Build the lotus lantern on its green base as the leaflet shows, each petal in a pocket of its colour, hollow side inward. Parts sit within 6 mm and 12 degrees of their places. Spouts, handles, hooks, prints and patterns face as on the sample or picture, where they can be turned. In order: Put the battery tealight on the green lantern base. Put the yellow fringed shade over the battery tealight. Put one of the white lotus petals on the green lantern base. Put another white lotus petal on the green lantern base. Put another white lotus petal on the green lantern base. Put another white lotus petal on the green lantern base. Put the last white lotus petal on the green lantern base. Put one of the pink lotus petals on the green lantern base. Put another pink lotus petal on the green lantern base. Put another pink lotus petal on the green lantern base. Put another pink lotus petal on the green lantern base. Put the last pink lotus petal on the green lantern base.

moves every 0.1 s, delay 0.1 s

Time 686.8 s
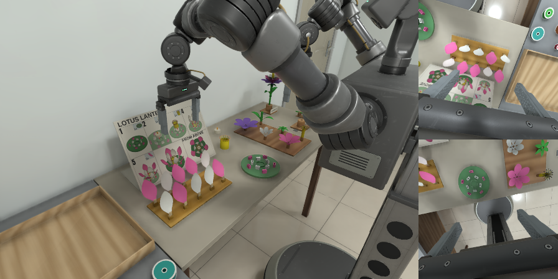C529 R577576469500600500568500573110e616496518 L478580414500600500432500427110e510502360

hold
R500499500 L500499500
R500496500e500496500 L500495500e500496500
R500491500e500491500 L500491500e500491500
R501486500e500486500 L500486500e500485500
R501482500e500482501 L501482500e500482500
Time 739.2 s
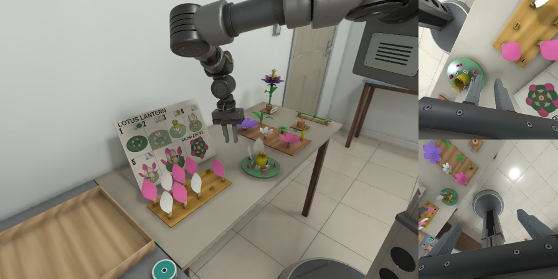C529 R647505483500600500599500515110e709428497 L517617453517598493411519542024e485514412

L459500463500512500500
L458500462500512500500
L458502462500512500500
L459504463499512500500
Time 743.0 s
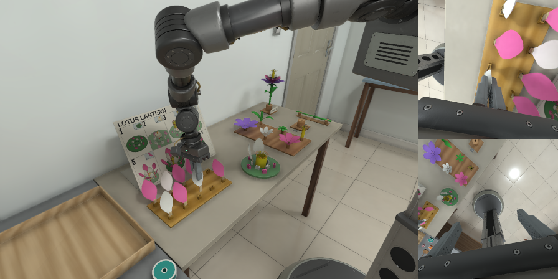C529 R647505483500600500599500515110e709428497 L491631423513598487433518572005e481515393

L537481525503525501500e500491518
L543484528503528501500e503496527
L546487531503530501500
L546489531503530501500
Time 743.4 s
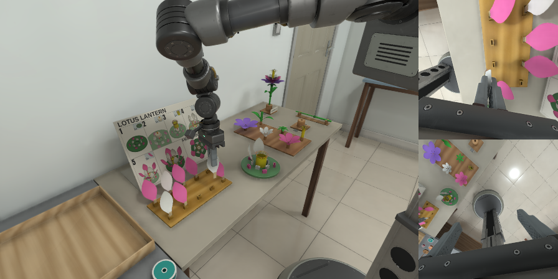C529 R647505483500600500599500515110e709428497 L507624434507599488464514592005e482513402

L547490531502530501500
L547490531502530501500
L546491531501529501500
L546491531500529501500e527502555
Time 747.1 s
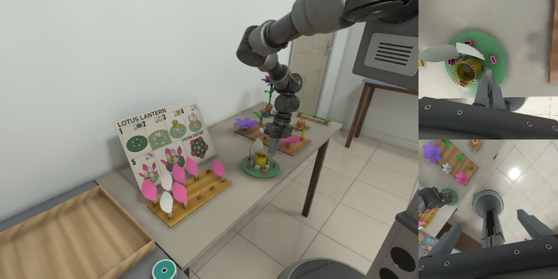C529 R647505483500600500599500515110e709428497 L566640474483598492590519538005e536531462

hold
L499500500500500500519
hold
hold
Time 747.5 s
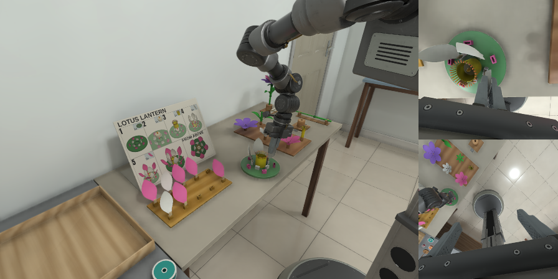C529 R647505483500600500599500515110e709428497 L566640474483598492590519538005e536531462

hold
hold
hold
L501495500
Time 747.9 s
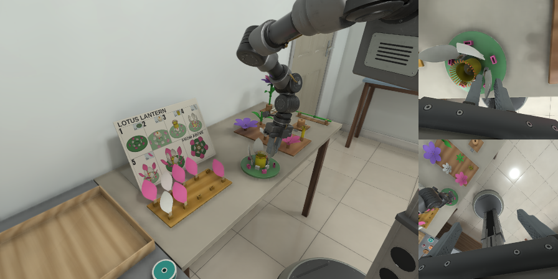C529 R647505483500600500599500515110e709428497 L566640474482598492590519538024e536531462

L503485501
L505473502
L507462503
L499458499500496500500
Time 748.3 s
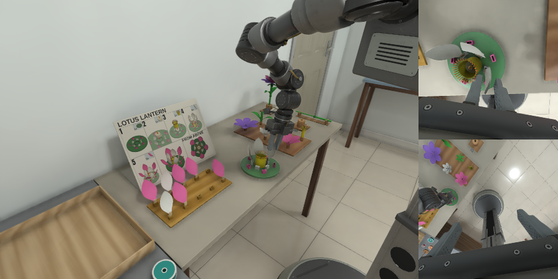C529 R647505483500600500599500515110e709428497 L567632474483598493590519538024e534525464

L483461493501490499500e473471496
L466472485501483499500
L455483481502477498500
L449492478502474498500
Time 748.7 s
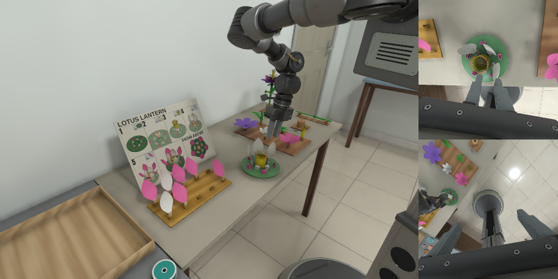C529 R648505484500600500599500515110e709428497 L559619471485598492583517553024e520516458

L447497477502474498500
L448499477502474498500
L449499477502473498500
L449499477501473499500e462490454
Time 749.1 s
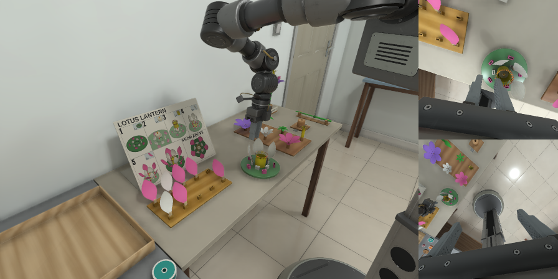C529 R647505483500600500599500515110e709428497 L538617462491599491559513580024e500513440

L448500477501473499500
L448500478501474499500
L448500477500474498500
L448500478500474498500
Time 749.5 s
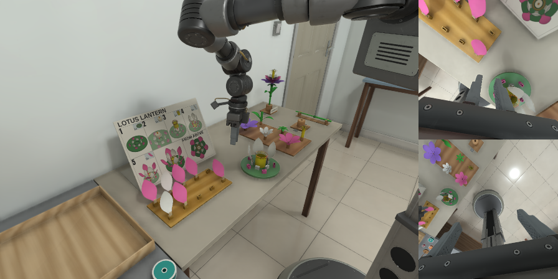C529 R647505483500600500599500515110e709428497 L517617453497599490525511596024e488510421

L448499477499473499500
L449499478499473499500
L449499478499474499500
L448500477498474500500e493494475
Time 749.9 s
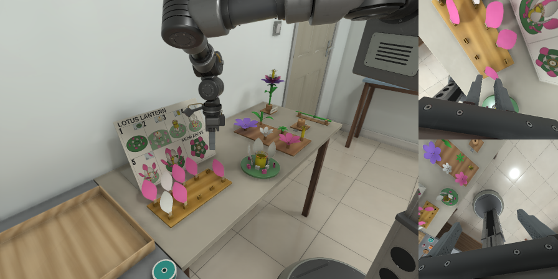C529 R647505483500600500599500515110e709428497 L496617444503599488489512599024e482508405

L449500478497474500500
L448501478497473499500
L449503478497474499500
L452506477497475500500
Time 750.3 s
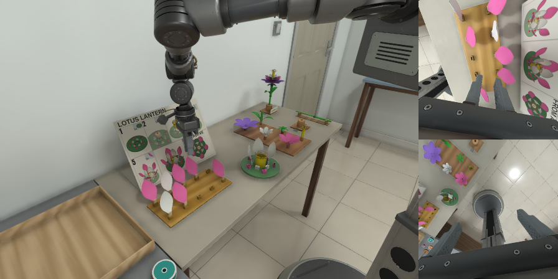C529 R647505483500600500599500515110e709428497 L475617434509599487454516587024e481508399

L458509480497478500500
L469512484497483500500
L481515489498489500500
L491513494499494501500
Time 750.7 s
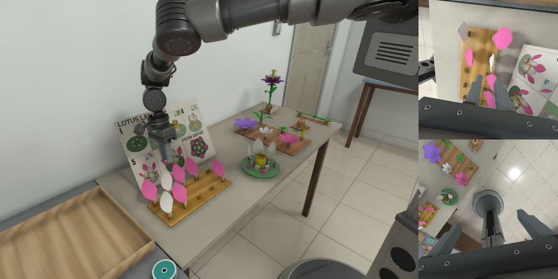C529 R647505483500600500599500515110e709428497 L460621427514598486432520570024e482513401

L496507497
hold
hold
hold
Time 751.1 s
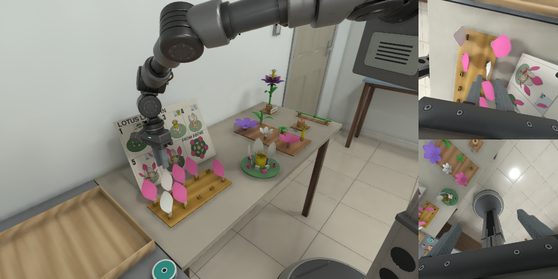C529 R647505483500600500599500515110e709428497 L459624426514598486429519568024e483515402

L502511500
L504523499
L506534497500501500500
L505536496501501500500
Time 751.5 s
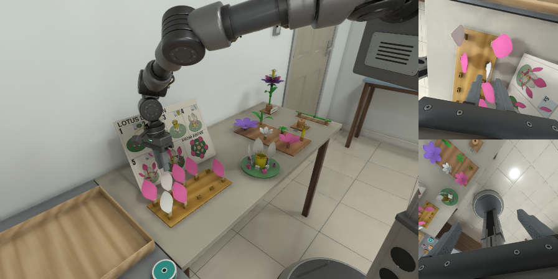C529 R647505483500600500599500515110e709428497 L460630425514598486429519568024e485521404

L505530496
L503521497
L502510498
L501504499
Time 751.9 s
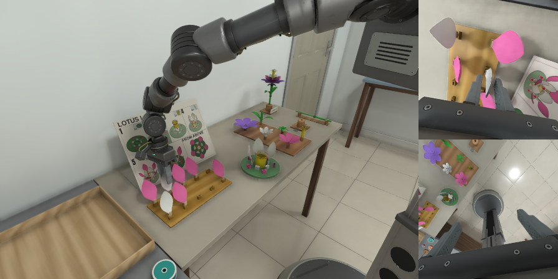C529 R647505483500600500599500515110e709428497 L461641424514598487430519569024e488528407

hold
hold
hold
L500500500500500500476
hold
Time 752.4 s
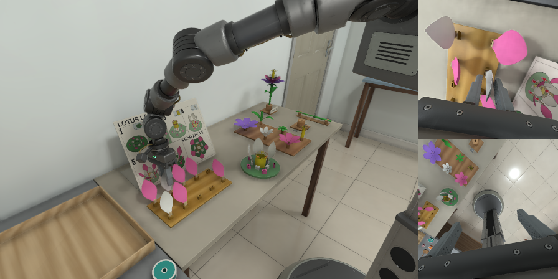C529 R647505483500600500599500515110e709428497 L461641424514598487430519569024e488528406

hold
L500499500
hold
hold
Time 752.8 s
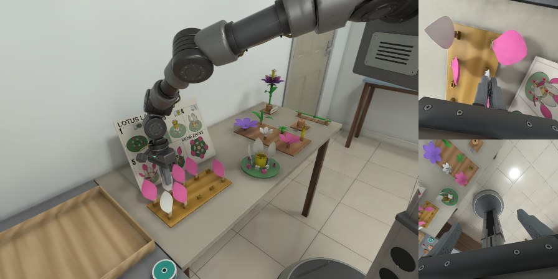C529 R647505483500600500599500515110e709428497 L461641424514598487430519569005e488528406

L500497500
L500492500
L501485500
L504479501
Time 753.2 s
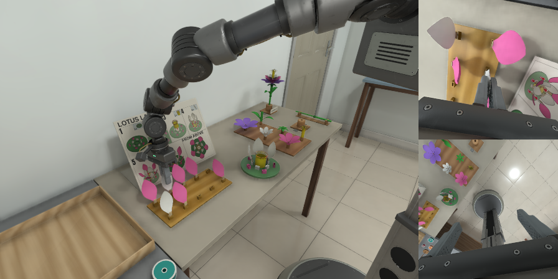C529 R647505483500600500599500515110e709428497 L461639424514598487430519569005e487525405

L511476504501507499500e488473487
L523477507504519499500
L533481511506529499500
L540485512507534499500
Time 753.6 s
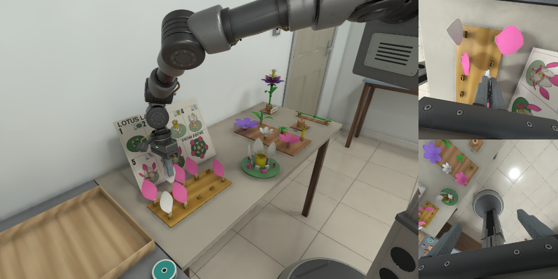C529 R647505483500600500599500515110e709428497 L467630426512599488442517580005e482515398

L543489514507537498500
L544492514507538499500
L543494515506537500500
L544496514506538500500e500494507
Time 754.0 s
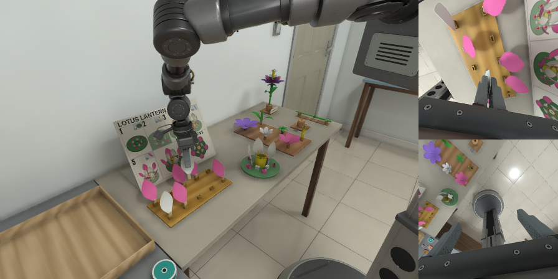C529 R647505483500600500599500515110e709428497 L484626431508599493489508599005e481511396

L544496514506538500500
L544496514505537501500
L544496515505537501500
L544496514504538502500
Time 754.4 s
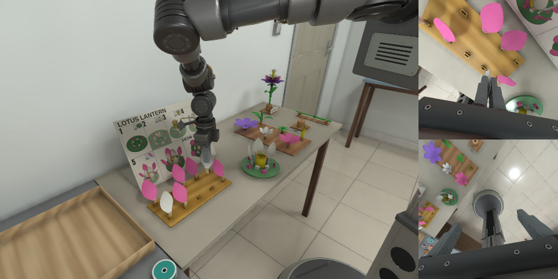C529 R647505483500600500599500515110e709428497 L501624437504600497540501591005e482510401

L543496514504538502500
L543496514504537503500e509503531
L544496514503537503500
L544495514503537504500
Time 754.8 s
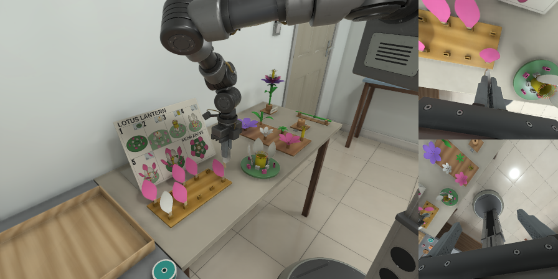C529 R647505483500600500599500515110e709428497 L519623443500600502581499559005e485512413

L544495514502538504500
L543496514502538505500
L543496514501537505500
L544496514501538506500e529513543
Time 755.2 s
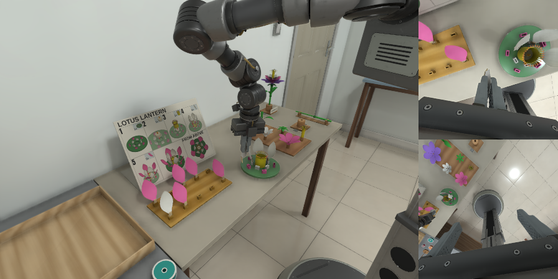C529 R647505483500600500599500515110e709428497 L536621449495600506599504510005e493515430

L544496514501538506500e534514542
L544498514500537506500e541512545
L540505515500536507500e543511544
L534516515500536507500
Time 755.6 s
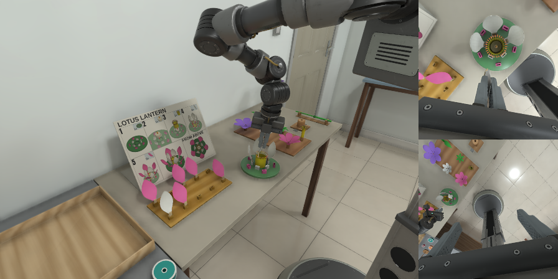C529 R647505483500600500599500515110e709428497 L554620454491599510590512459005e509520447

L524524512500531507500
L513528508500523505500
L504526505500514503500
L499521503
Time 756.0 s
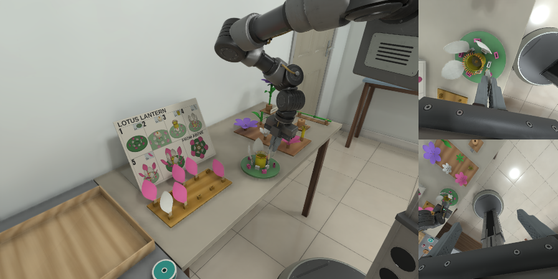C529 R647505484500600500599500515110e709428497 L562630459487598514567519428005e518528453

L498513502e498511492
Le496507493
L500501500
hold
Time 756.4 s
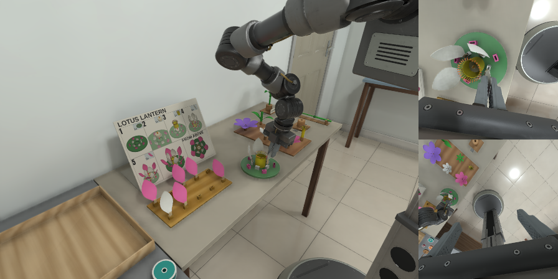C529 R647505483500600500599500515110e709428497 L562634460487598514564519426005e518531450

hold
L500500499
L501502499
L501505498
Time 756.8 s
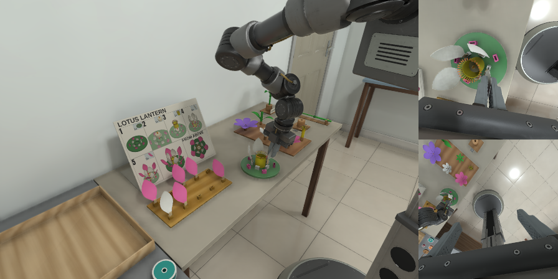C529 R647505483500600500599500515110e709428497 L562634459487598514565519426005e518531450

L501506499
L500505499
L500505500
L500505500
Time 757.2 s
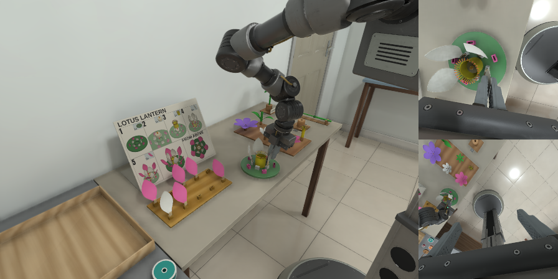C529 R647505483500600500599500515110e709428497 L562637459487598514565519426005e518533450

L500505500
L500505500
L500505500
L500505500
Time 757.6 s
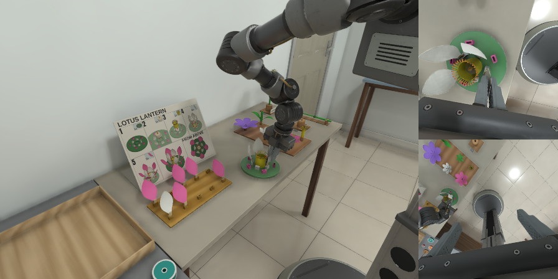C529 R647505483500600500599500515110e709428497 L562639459487598514565519426005e519534449

hold
hold
hold
L500500499500500500519
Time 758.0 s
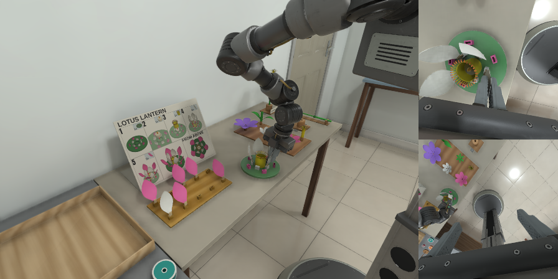C529 R647505483500600500599500515110e709428497 L562640459487598514565519426005e519535449

hold
hold
L500500500
hold
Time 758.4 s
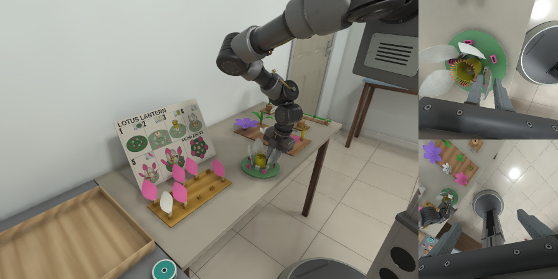C529 R647505483500600500599500515110e709428497 L562640459487598514564519426024e519535449

hold
L501498500
L501490499
L503478497
L504465495
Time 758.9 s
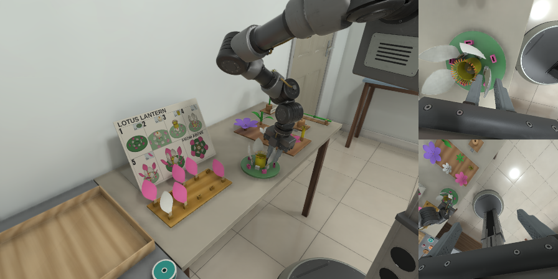C529 R647505483500600500599500515110e709428497 L563636458488598514565519426024e518533450

L503456492
L488459485498500499500
L470467478497499498500e463470482
L456480473496499497500e448474461
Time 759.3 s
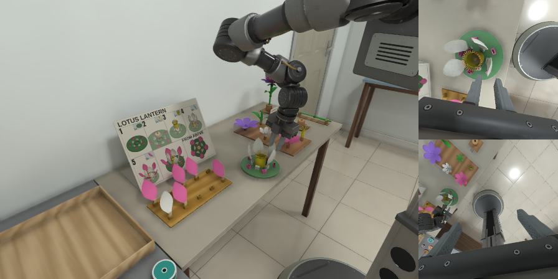C529 R648506484500600500599500515110e709428497 L559620453489599513565517426024e511522449

L449490470496499496500e443479444
L447496470496499496500
L447498471496499496500
L448499472496499496500
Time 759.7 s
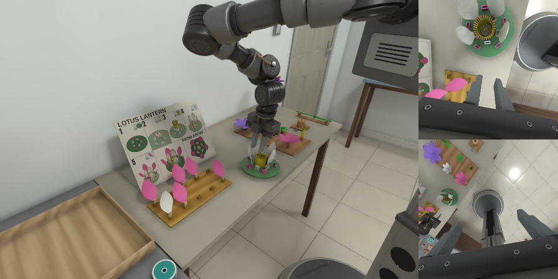C529 R647505483500600500599500515110e709428497 L538617442494600507567509426024e490515425

L448500472496498496500
L448500472496499496500
L447500472496499496500e484486437
L447500472496499496500e490488444
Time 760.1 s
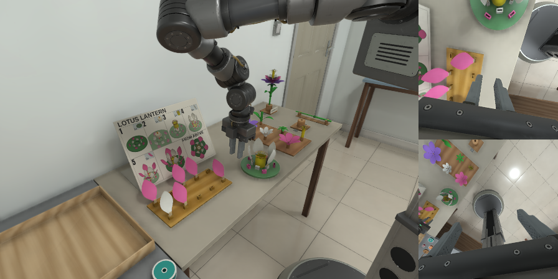C529 R647505483500600500599500515110e709428497 L517617430500600502568501427024e480508397

L447500472496499496500
L447499473496499496500
L447499473495499496500
L448500472495499497500
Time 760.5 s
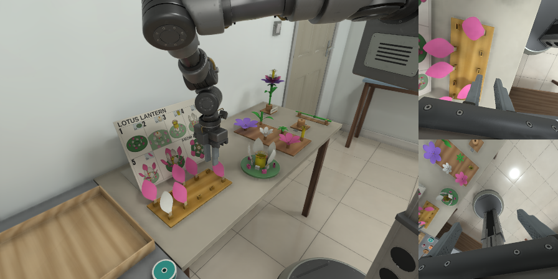C529 R647505483500600500599500515110e709428497 L495617419506600496569493428024e479504380

L448501472496499497500
L448502472496498497500
L448504472495498497500
L453507474496499497500
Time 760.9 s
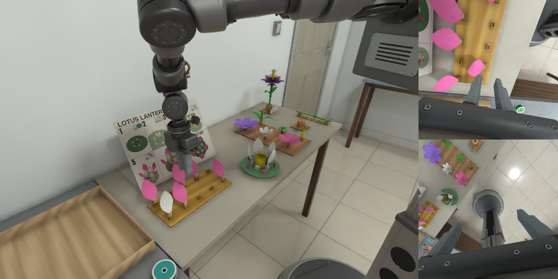C529 R647505483500600500599500515110e709428497 L475618408511599490570485430024e479503375

L460511477497499497500e500505512
L474515483497500498500
L485515489
L494511494
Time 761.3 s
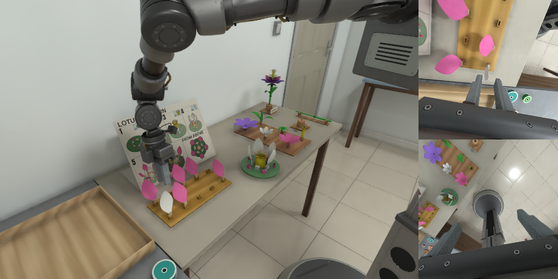C529 R647505483500600500599500515110e709428497 L463623400514598486570480431024e479506380

hold
hold
hold
hold
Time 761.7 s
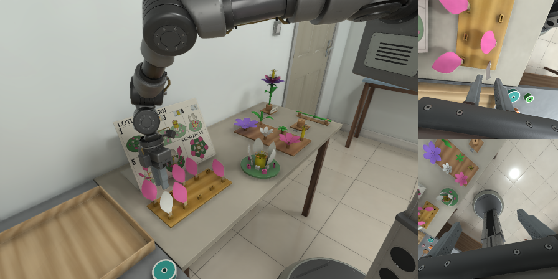C529 R647505483500600500599500515110e709428497 L462624400514598486570480431024e479507381

L502511498500499500500
L504522496
L506532495
L506535496
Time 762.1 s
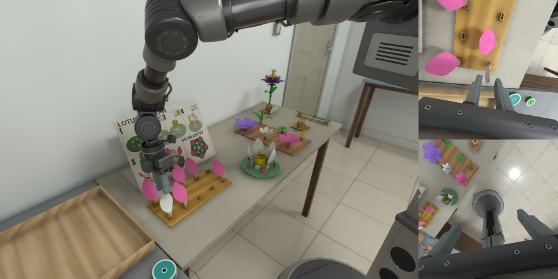C529 R647505483500600500599500515110e709428497 L463632398514598486571480432024e480512383

L505530496
L503521497
L502510499
hold
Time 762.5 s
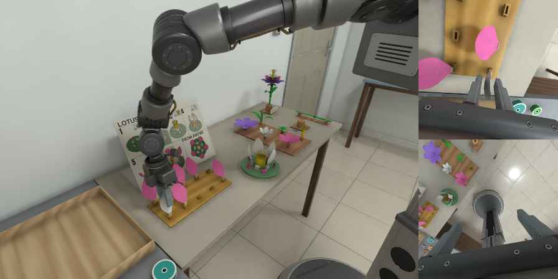C529 R647505483500600500599500515110e709428497 L465641397514598486571480432024e482519387

L500500500501500501500
L500500500
hold
hold
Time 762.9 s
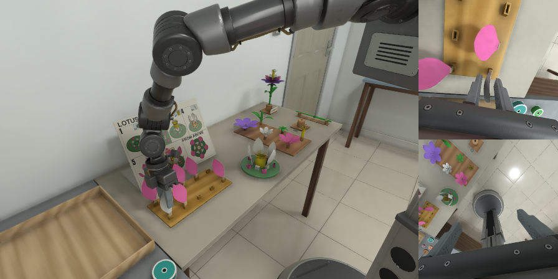C529 R647505483500600500599500515110e709428497 L465641397513598487571481432024e482518386

L500499500500500500476
hold
hold
L500500500
hold
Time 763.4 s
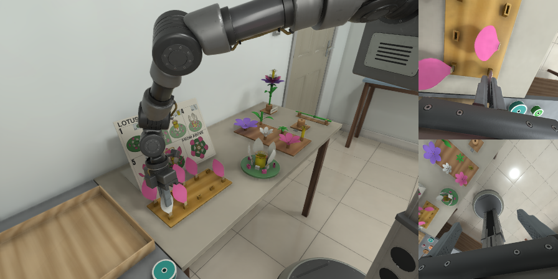C529 R647505483500600500599500515110e709428497 L465641397513598487571481432005e482518386

hold
L500498500
L500493500
L501486500
L502480501
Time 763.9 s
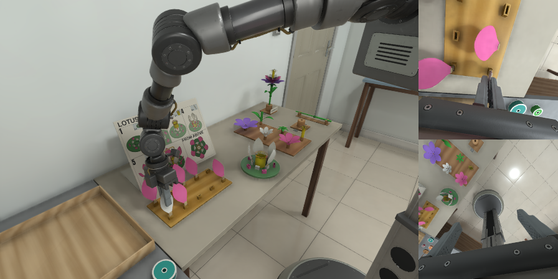C529 R647505483500600500599500515110e709428497 L465639397513598487571481432005e481516385

L508477506500496500500
L518478513500489501500
L530482521500482502500
L538487527500476503500
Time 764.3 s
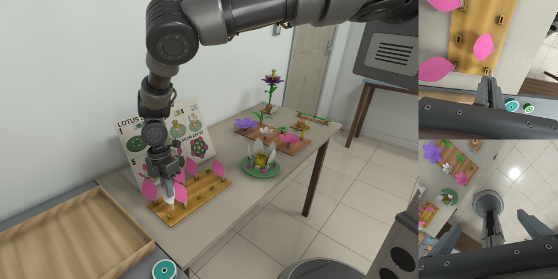C529 R647505483500600500599500515110e709428497 L470631401513598489577482439005e480510380

L544491532501473503500
L547495534501471502500
L547497534501471502500
L548498535501470501500e501506515
